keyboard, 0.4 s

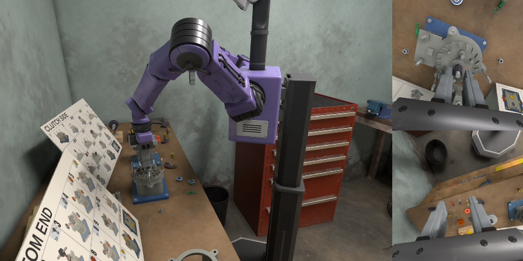R -26 216 1394, 0 100 0, 12 0 -99, 42. L -190 405 786, 0 100 0, 42 0 -91, 21. Base. Camera 534, 0 34 94, 100 1 0

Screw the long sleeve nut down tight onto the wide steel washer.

L> d7 r2 w2
